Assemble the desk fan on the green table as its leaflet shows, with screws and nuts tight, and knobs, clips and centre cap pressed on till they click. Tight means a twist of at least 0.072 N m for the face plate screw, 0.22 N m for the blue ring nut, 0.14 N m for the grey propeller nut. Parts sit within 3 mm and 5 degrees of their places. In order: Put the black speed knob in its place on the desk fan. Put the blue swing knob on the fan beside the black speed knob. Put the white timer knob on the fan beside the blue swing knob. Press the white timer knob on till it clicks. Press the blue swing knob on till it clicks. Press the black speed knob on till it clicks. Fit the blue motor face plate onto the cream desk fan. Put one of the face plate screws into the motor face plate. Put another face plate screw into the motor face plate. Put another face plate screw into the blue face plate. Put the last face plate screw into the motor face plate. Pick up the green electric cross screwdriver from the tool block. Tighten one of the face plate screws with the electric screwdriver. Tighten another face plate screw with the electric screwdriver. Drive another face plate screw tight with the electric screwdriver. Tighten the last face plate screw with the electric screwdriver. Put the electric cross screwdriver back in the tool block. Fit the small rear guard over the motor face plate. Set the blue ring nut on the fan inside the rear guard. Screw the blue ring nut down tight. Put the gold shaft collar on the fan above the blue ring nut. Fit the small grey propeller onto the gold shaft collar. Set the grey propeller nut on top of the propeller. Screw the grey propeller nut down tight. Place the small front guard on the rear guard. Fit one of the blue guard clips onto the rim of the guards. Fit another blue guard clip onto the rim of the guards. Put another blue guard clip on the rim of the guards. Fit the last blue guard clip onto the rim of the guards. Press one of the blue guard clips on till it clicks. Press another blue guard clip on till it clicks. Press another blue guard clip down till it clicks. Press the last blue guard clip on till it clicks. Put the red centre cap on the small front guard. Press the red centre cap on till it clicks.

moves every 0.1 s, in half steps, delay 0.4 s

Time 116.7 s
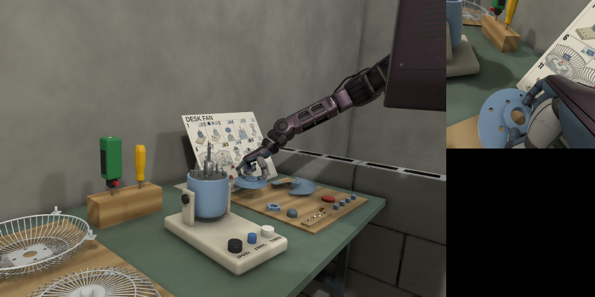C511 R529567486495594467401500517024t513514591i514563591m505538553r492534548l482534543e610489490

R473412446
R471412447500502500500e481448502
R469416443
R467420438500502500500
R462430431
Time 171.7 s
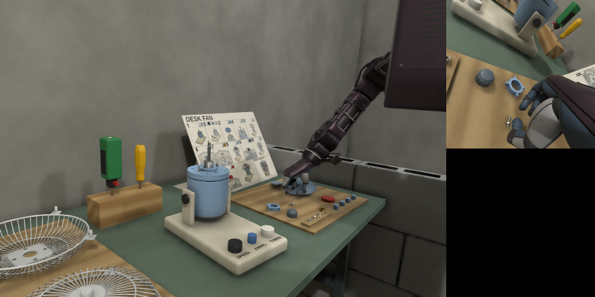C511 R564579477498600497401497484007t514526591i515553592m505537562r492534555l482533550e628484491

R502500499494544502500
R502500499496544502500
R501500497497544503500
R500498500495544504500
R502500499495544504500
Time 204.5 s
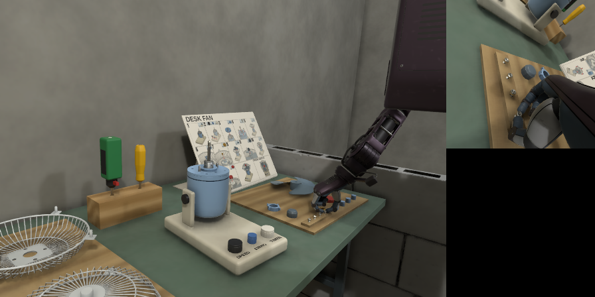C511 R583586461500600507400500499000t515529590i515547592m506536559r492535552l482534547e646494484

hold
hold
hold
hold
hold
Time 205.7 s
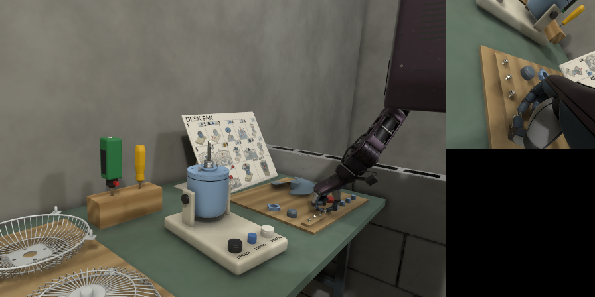C511 R583585461500600507400500499000t515529590i515547592m506536559r492535552l482534547e646494484

hold
R498498501
hold
R498492501
R498484501
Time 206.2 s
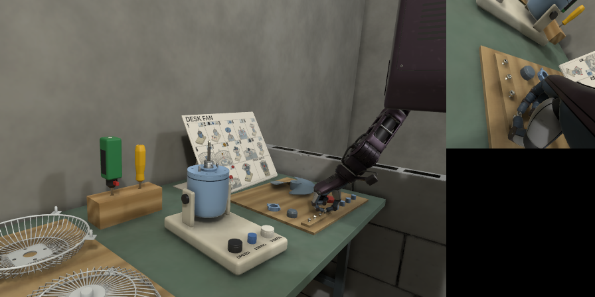C511 R583585461500600507400500499000t515529590i515547592m506536559r492535552l482534547e646494484

R497472499
R493462494
R474444489
R449428487
R423420483500498500500e456476523
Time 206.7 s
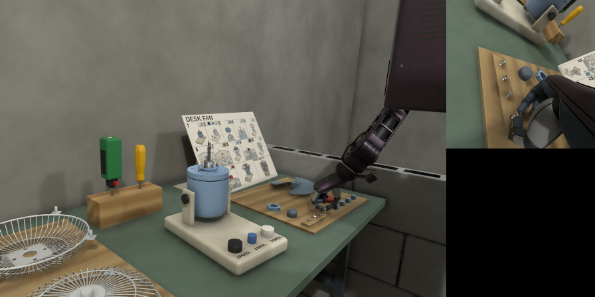C511 R583582462500600507400500499000t515529590i515547592m506536559r492535552l482534547e647492484

R411422479e437480527
R404426478e422482527
R404428478500498500500e414480523
R402430479
R401432477500498500500
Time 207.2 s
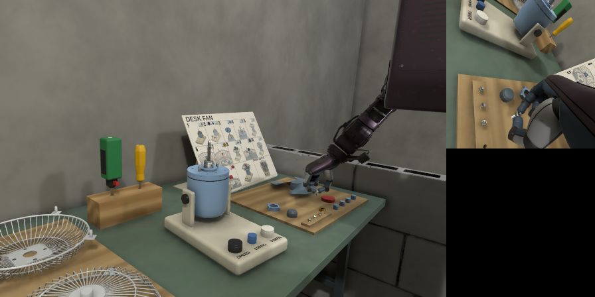C511 R570567459500600507400500498000t515529590i515547592m506536559r492535552l482534547e640487488

R394438476500498500500
R392448476
R390458475501498502500
R387466474501498502500e389478484
R384476473
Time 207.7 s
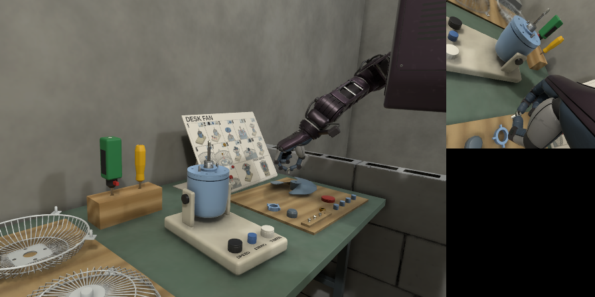C511 R547551454500600507400500497000t515529590i515547592m506536559r492535552l482534547e618482492

R382484474500498500500
R386490472500498500500
R391494474
R405496475501498502500
R422498481e439496463
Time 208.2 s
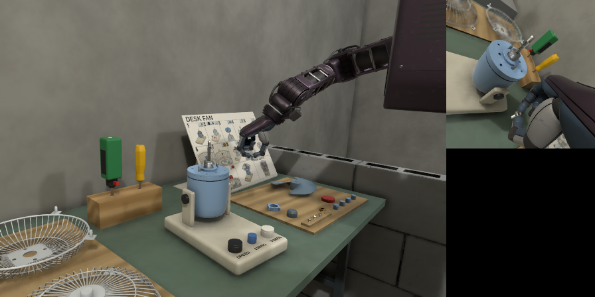C511 R520544448500600507400500496000t515529590i515547592m506536559r492535552l482534547e592478488

R449508487
R473518492
R492518497
hold
R501502497
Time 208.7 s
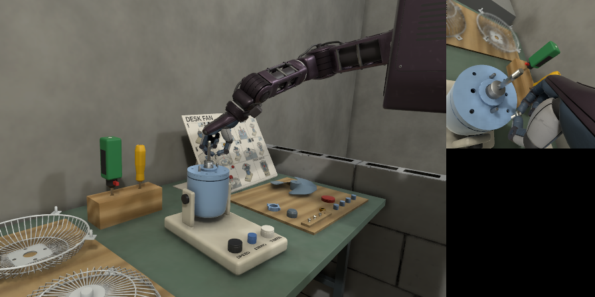C511 R499543444500600507400500494000t515529590i515547592m506536559r492535552l482534547e575477479

hold
hold
hold
R499502498
R497504499
R497506497
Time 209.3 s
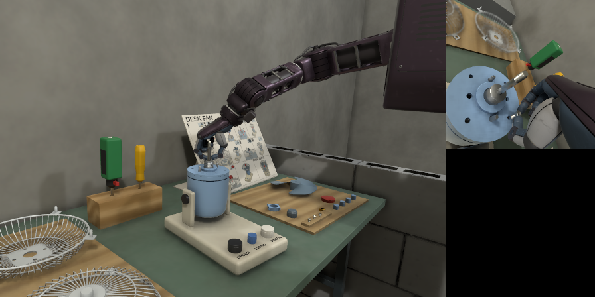C511 R498546443499600507400500494000t515529590i515547592m506536559r492535552l482534547e574479478

R499506498
R501504497
hold
hold
hold
hold
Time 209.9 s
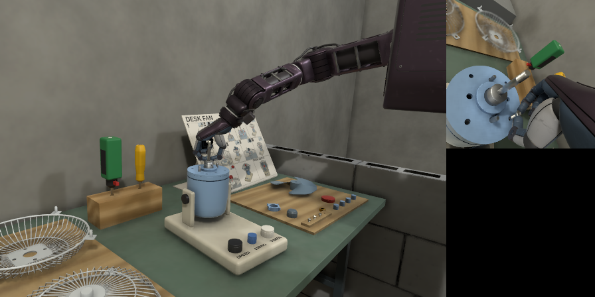C511 R497547444500600507400500494000t515529590i515547592m506536559r492535552l482534547e574480478

hold
R501498497
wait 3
R501500497
R501502497
hold
R498502496
R498504496
R500506496
R501506497
R501504497
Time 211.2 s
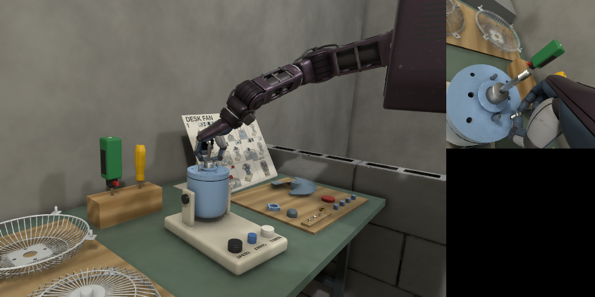C511 R498547444499600507400500494000t515529590i515547592m506536559r492535552l482534547e574480478

hold
R501502497
R501504497
R501500497i500498499
R498498496
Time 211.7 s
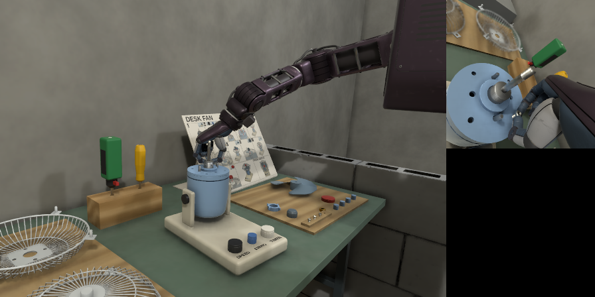C511 R498548443499600507400500494000t515529590i515547592m506536559r492535552l482534547e574481477

hold
hold
Ri500499499
hold
hold
R498500496t500501500
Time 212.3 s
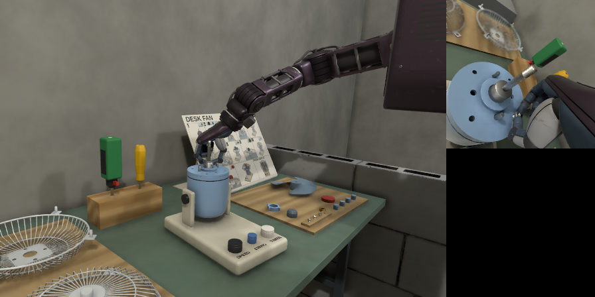C511 R498549443499600507400500494001t514527591i516546592m506536559r492535552l482534547e574481477

Rt500499500i500500501
Rt500498500i500503500
Rt500496500i499505500
Rt500495501i499505500
Rt500497500
Rt500501500i499504500m500500501r500500501l500500501
Ri500503500m500500502r500500502
hold
Rm499500502l500500501
Rr500500501
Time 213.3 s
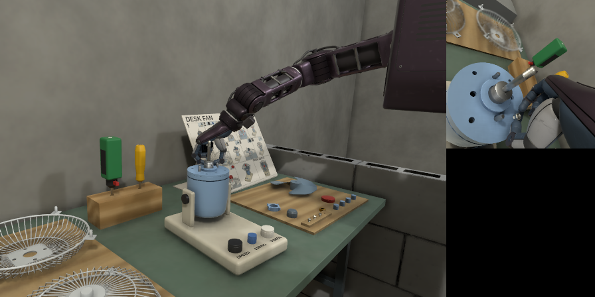C511 R497549443499600507400500494009t514523591i515552592m506536559r492535552l482534548e574481477

R499498498
R506488499r500499501
R518476501500502500500
R547472504500508500500
R582482509500516500500
R610492514500520500500
R622498516500522500500e588508543
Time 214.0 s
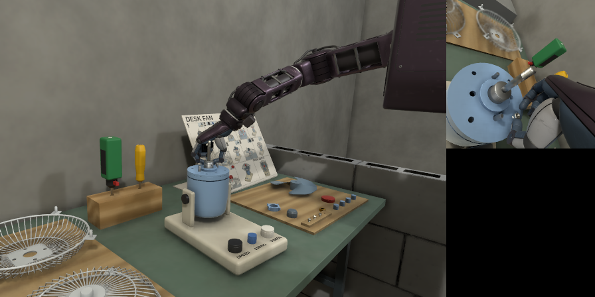C511 R499547444499600507400500495008t514525591i515554592m505536562r492534555l482534549e575480478

R622504516499522498500e587510535
R622514516499524498500e591516529
R619526515501522497500e592526522
R617538515501522497500e593532515
R613552515501520497500e592538507
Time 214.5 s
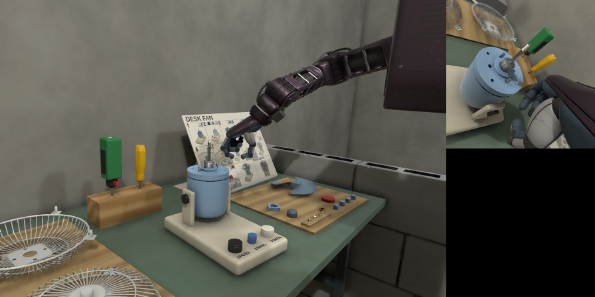C511 R522545447500600507400499510008t514525591i515554592m505536562r492534555l482534549e592481488

R604562514499520498500e591540498
R599572512500520500500e588540493
R596576511500518500500
R594578512500518500500
R592576511499516498500
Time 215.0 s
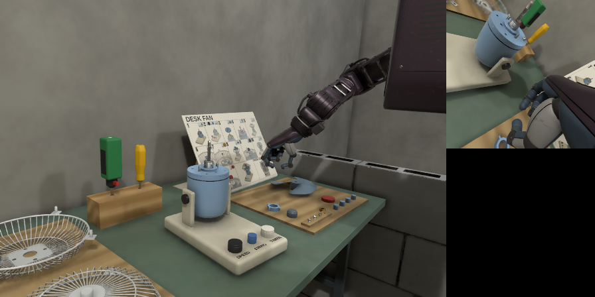C511 R549554451502600507404500527008t514525591i515554592m505536562r492534555l482534549e614489491

R581568511502516499500
R569560508502512499500
R546550506500510500500
R525544502e508514492
R508530499500502500500
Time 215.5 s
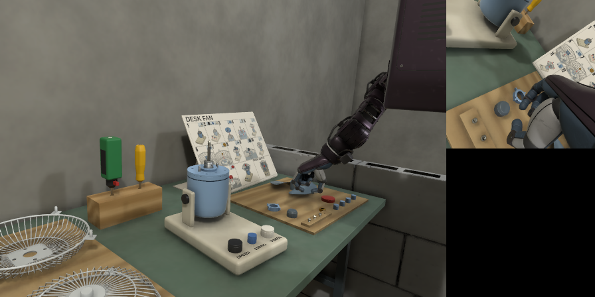C511 R571572454503600506408500540008t514525591i515554592m505536562r492534555l482534549e632497487

hold
hold
hold
hold
R498500501
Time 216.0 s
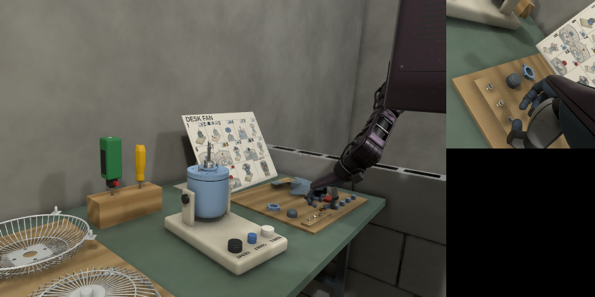C511 R577581455503600506410500544008t514525591i515554592m505536562r492534555l482534549e635500485

hold
R496500502
R497500499
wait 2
R499500498i500499499l501499501
R499504498t501501499i500498499m500501499r500500499l501499500
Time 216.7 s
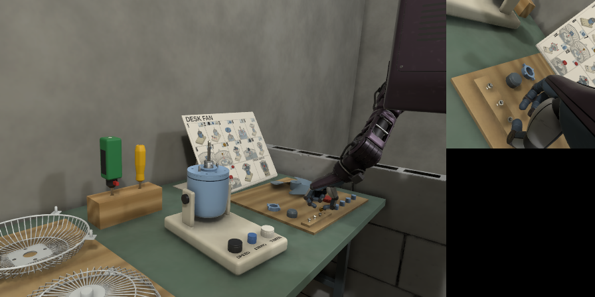C511 R577581455503600506410500544008t514525591i515554592m505536562r492534555l482534549e635500485

R501510497t501500500i500499500m500501500r500500501l500499501
R501512497t500501499i500499499m500500499r500500499l500500499
R501512497i500499500
R501512497m500500498r500500498
R501512497t500501500i500499500l500500499
R501512497t500500501i500500501m500500502r500500501l500500501
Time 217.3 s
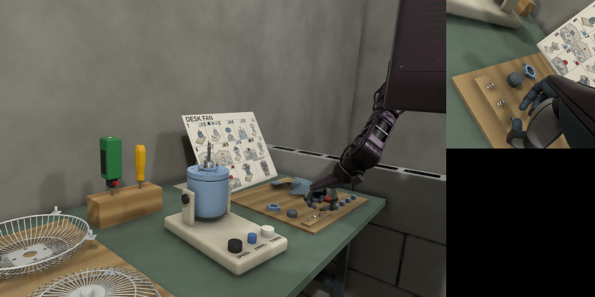C511 R577582455503600506410500544007t515525590i515553591m505537561r492534555l482533550e635501484

R500512500m500500502
R500514500i500501500
R500512500m500500501
R499508498
R499498498
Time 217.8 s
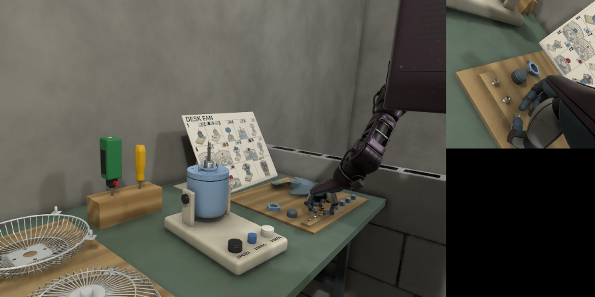C511 R578585455503600506410500544006t514526590i515553592m505536561r492533555l482533549e635502484

hold
Ri499500501
hold
hold
hold
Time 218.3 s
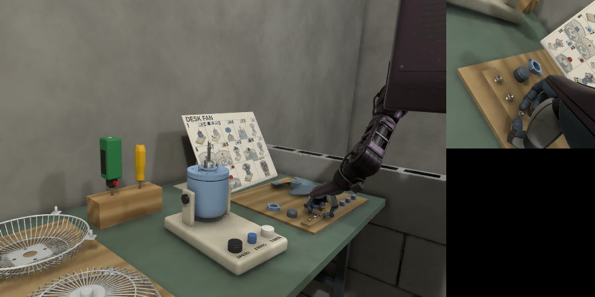C511 R578586455503600506410500544006t514526591i515553591m505536562r492534555l482533550e635503483

hold
R498500501
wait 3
Rt500505500i501495500
hold
Ri501495500
Rt500503500i500495500
Rt500499499i500498499
Rm500500498r500500499l500500499
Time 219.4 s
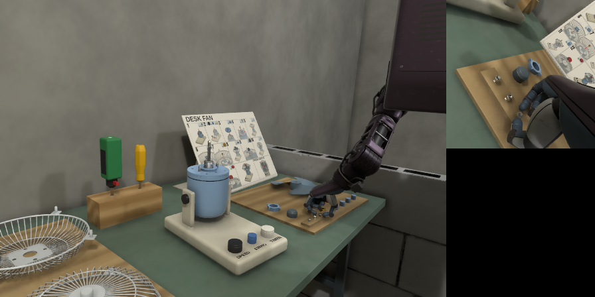C511 R578586455503600506410500544003t514528591i515551592m505536562r492534555l482533550e635503483

Rr500500498
Rt500502499i500498499l500500498
Rm500500499r500501498
R499496498
R500494500m500501499
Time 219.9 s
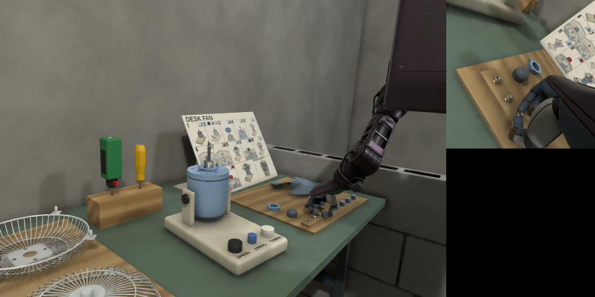C511 R578586455503600506410500544001t514528590i515548592m505536561r492534555l482533549e635503483

hold
hold
hold
R499494498
R499486498
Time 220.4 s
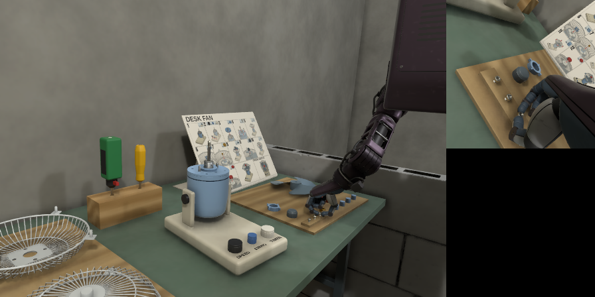C511 R578586455503600506410500544000t514529590i515548591m505537559r492534553l482533548e635502484

R497472499
R492458497500498500500
R468442492500486500500
R441428484500474500500
R417426479500464500500e446464525
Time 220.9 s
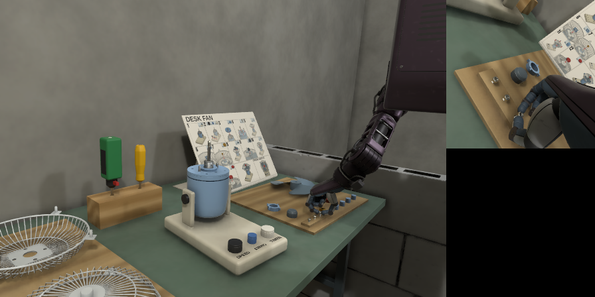C511 R578584455503600506410500544001t514529590i515548591m505537559r492534553l482533548e636501484

R407430475500460500500
R402434474500456500500
R402436474499456498500
R402434474500456500500
R402434474500456500500e409436511
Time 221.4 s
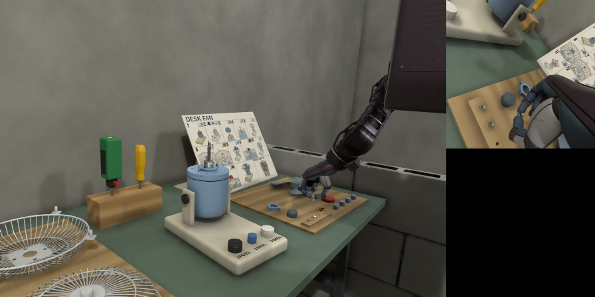C511 R566569453502600507404500528001t514529590i515548591m505537559r492534553l482533548e628494488

R401434472500456500500e404428504
R402434474500456500500e405420497
R402436474500458500500e408418487
R404434473498458501500e408410478
R403434472500456500500
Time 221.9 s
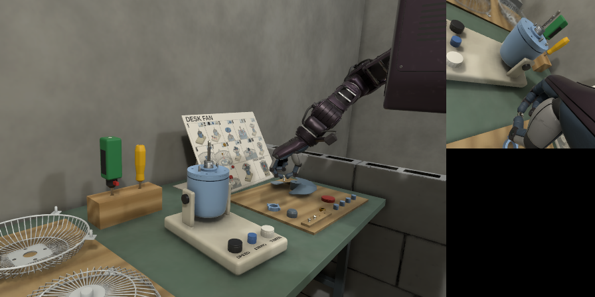C511 R544554447500600507400500493001t514529590i515548591m505537559r492534553l482533548e607481492

R406436473500456500500
R409440476500460500500e414400441
R413440478500464500500e436444451
R413442478501464502500e458506472
R412442477498460501500e462546482
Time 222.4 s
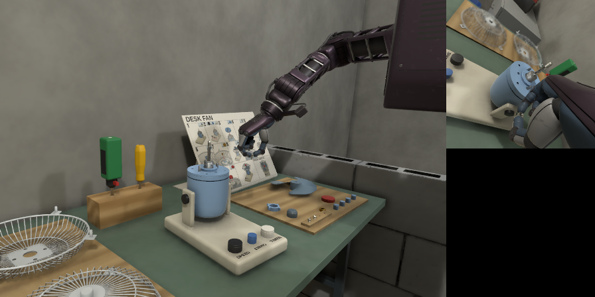C511 R521539441498600507409501458001t514529590i515548591m505537559r492534553l482533548e584459485

R414458476498456501500e451562473
R418480476498454501500
R433524476500458500500
R456566484500464500500
R476590490501472502500
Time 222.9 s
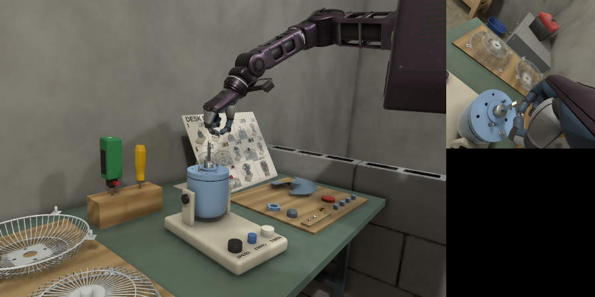C511 R499525437496600506427501432001t514529590i515548591m505537559r492534553l482533548e571458477

R492592497501480502500
R499574498501486502500
R501556497501492502500
R501534497501494502500e497518488
R501516497
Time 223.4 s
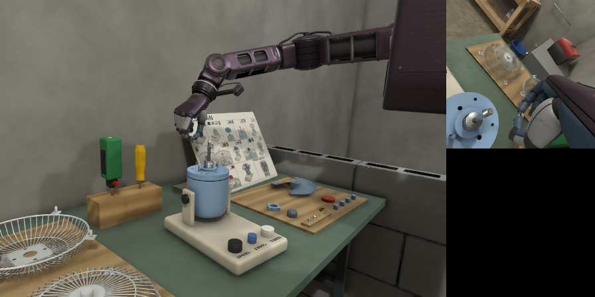C511 R487536433495600503450500413001t514529590i515548591m505537559r492534553l482533548e561478466

hold
hold
hold
hold
hold
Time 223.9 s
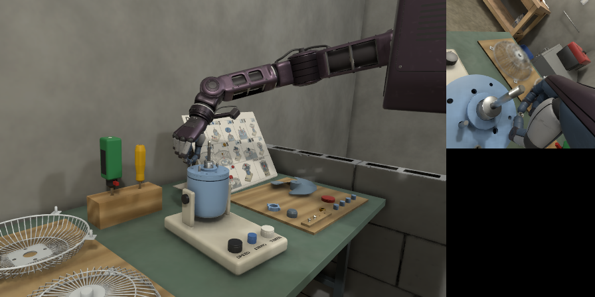C511 R487546433494600503456500410001t514529590i515548591m505537559r492534553l482533548e560483464

hold
hold
hold
R505502496
R508504492
hold
R503504497
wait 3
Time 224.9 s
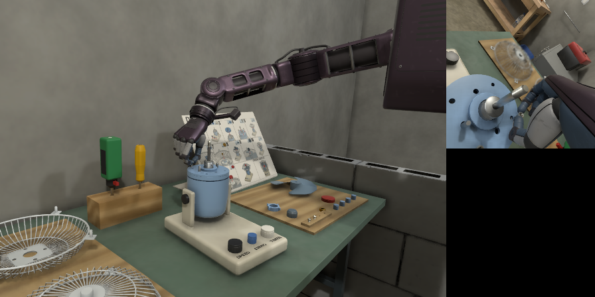C511 R488546432494600503455500410001t514529590i515548591m505537559r492534553l482533548e561483464

R500500496
hold
R498500496
hold
hold
hold
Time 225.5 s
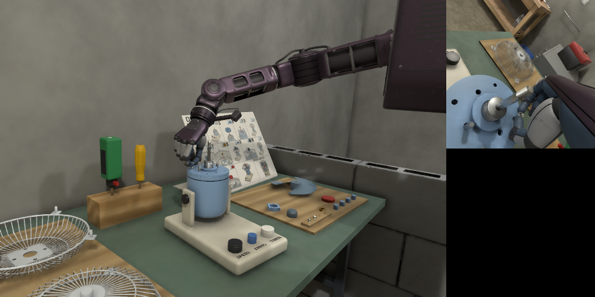C511 R488547432494600503455500410001t514529590i515548591m505537559r492534553l482533548e560484464

R501500497
R501502497
hold
R501504497
R501504497
R501506497
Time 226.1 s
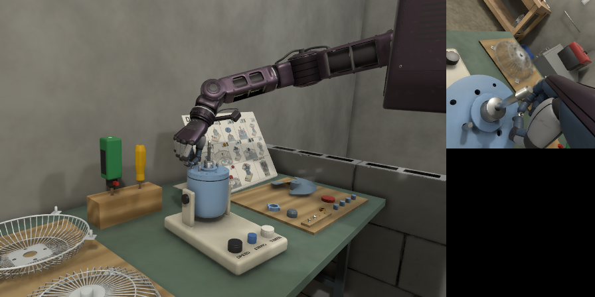C511 R488547432494600503455500410001t514529590i515548591m505537559r492534553l482533548e560484464

R499504498
R499504498
R501504497i500499500
Rt500504501i500496501m500500503r500499503l501500502
hold
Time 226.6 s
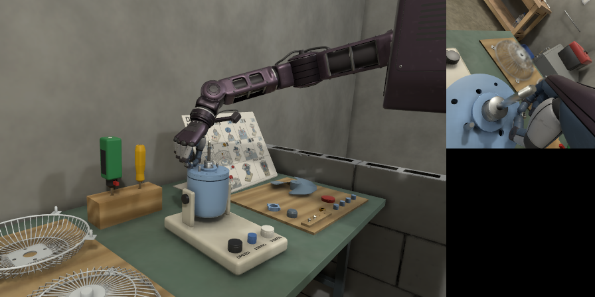C511 R488548432494600503455500411000t514530590i516547591m505537559r492534553l482533548e560485464

R502500499t500504501i500497500
R501500497t500504500i500501500l500500501
Rt500501499i500498499r500500499
Rm500500499l500500499
R501496497m500500498r500500498l500500498
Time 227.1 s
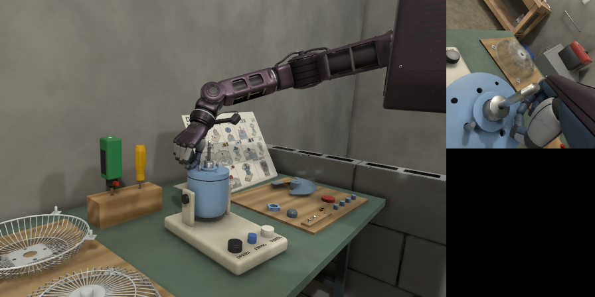C511 R487549432494600503455500410000t514533591i516544592m505537561r492533555l482533549e560485463

R501482497t501501499m500500498
R501462497m500500498r500501498
R499436498
R499416498
R501408497e505440517
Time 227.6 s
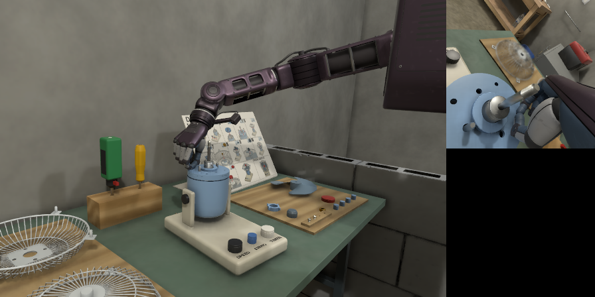C511 R488548432494600503455500410000t514533590i516543592m505537560r492533554l482533548e560484464

R501412497e504444514
R501424497e501452508
R501434497e505462507
R501448497e504468505
R501464497
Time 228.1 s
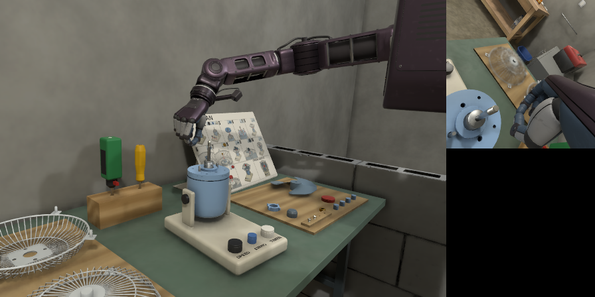C511 R487530432493600503455500411000t515533590i516543592m505537559r492534552l482533548e561473468

R501480497
hold
hold
hold
hold
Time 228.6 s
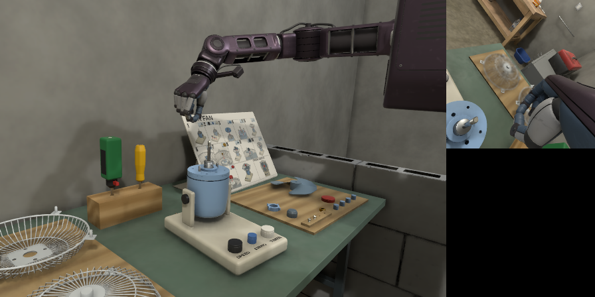C511 R487519432494600503455500411000t515533590i516543592m505537559r492534552l482533548e562467468

B500500506
B500500517
B501500530
B501501542
B501501553
B501501563
B501501570
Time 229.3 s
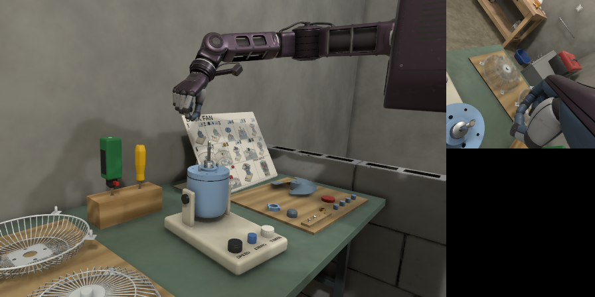C511 R486519428494600503458500409000t515533590i516543592m505537559r492534552l482533548e558466467

B501501575
B501501580
B502501582
B502501582
B502501579
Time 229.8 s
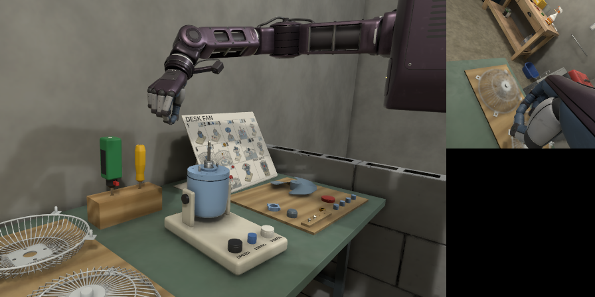C511 R476519402493600501478500402000t515533590i516543592m505537559r492534552l482533548e537466453

B501501574
B501500568
B501500559
B501500550
B500501538
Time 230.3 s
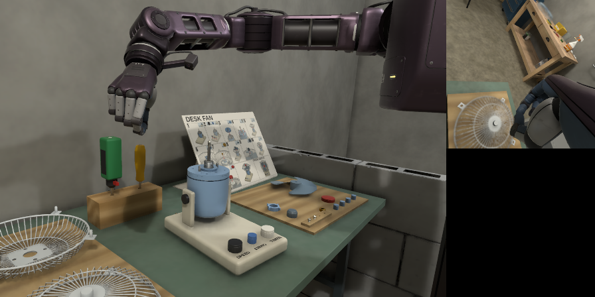C511 R473519364493600499507500400000t515533590i516543592m505537559r492534552l482533548e517466431

B500501526
B500500513
hold
hold
hold
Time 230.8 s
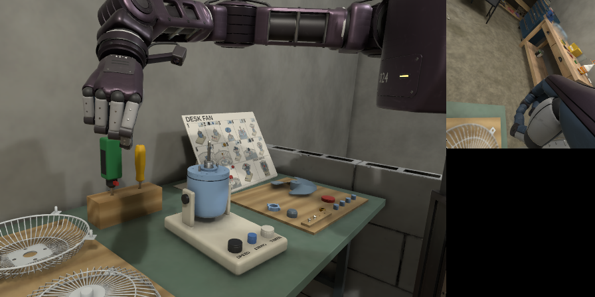C511 R476519340493600498525500403000t515533590i516543592m505537559r492534552l482533548e509466416

hold
hold
R502504519500504500500
R500508546499510498500
R498516577499518498500
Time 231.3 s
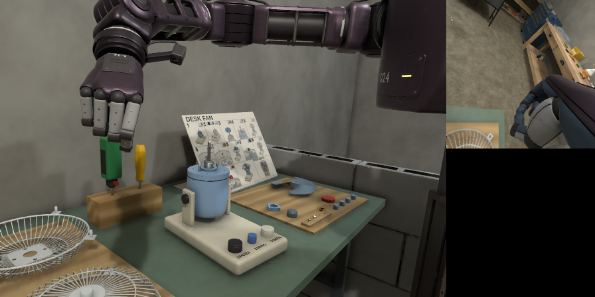C511 R477519339493600498526500403000t515533590i516543592m505537559r492534552l482533548e508466415

R498522597500524496500e512500595
R497528610500526496500e520500602
R497528614500528496500e529502603
R497528616500528496500e531504600
R497528616500528496500e537506593
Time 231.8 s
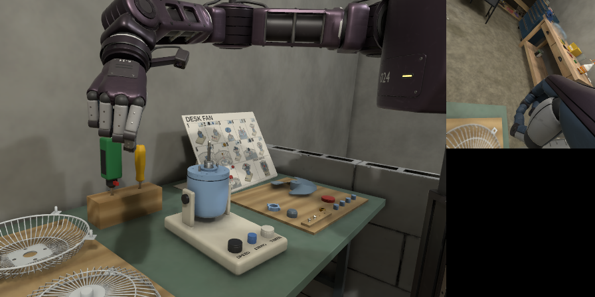C511 R477521348494600498518499402000t515533590i516543592m505537559r492534552l482533548e509467428

R497528614500528496500e541510587
R497528614500528496500e546512583
R497528614499528494500e547512576
R497528616500526496500e549512570
R497528616500526496500e548512562
